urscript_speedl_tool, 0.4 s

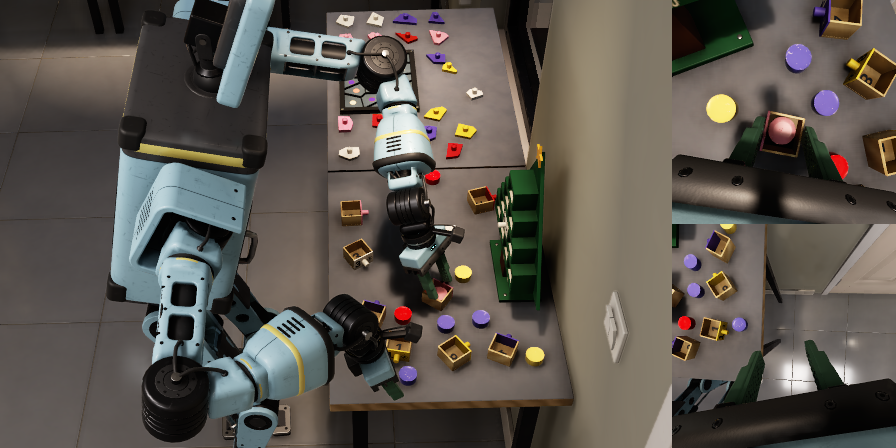R 58 1439 942, 34 94 9, 26 0 -97, 50. L 174 1590 1272, 33 91 -24, -58 0 -82, 46. Base. Camera 1639, -2 74 67, 100 3 0

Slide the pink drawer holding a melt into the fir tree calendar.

speedl(in_tool([0.000, 0.000, 0.000, 0.00, 0.00, 0.00]), a=5) # right
rq_move(139) # right
speedl(in_tool([-0.005, 0.001, 0.001, 0.00, 0.00, 0.00]), a=5) # left
rq_move(110) # left
set_base([0.000, 0.000, 0.000])
